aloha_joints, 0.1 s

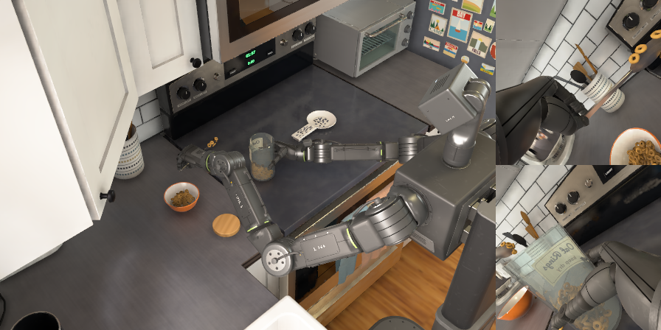R joints 46 11 -60 67 -10 -7 136, 658 93 72, 23 96 -17, 97 -23 4, 81, tips 13 -13 102, 17 88 105, 3 84 107, -11 84 103, -23 91 83. L joints 41 33 -13 89 11 -58 18, 696 370 193, 52 21 -83, -83 -10 -54, 0, tips 13 -32 104, 18 -43 106, 3 -43 104, -10 -41 102, -23 -40 92. Torso joints 784. Camera -361 982 1293, 57 -46 -68, -66 -75 -4
[0.722, 0.574, -0.221, 1.562, 0.200, -1.017, 0.315, 0.00, 0.013, -0.032, 0.104, 0.018, -0.043, 0.106, 0.003, -0.043, 0.104, -0.010, -0.041, 0.102, -0.023, -0.040, 0.092, 0.796, 0.200, -1.039, 1.171, -0.167, -0.116, 2.368, 1.00, 0.013, -0.013, 0.102, 0.017, 0.088, 0.105, 0.003, 0.084, 0.107, -0.011, 0.084, 0.103, -0.023, 0.091, 0.083, 0.784]

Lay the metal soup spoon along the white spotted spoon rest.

[0.733, 0.497, -0.269, 1.701, 0.114, -1.159, 0.372, 0.00, 0.014, -0.058, 0.091, 0.015, -0.021, 0.094, 0.003, -0.041, 0.103, -0.009, -0.035, 0.099, -0.023, -0.040, 0.092, 0.782, 0.353, -1.063, 1.330, -0.111, -0.138, 2.381, 1.00, 0.013, -0.013, 0.101, 0.017, 0.092, 0.103, 0.003, 0.092, 0.105, -0.011, 0.092, 0.101, -0.023, 0.097, 0.078, 0.784]
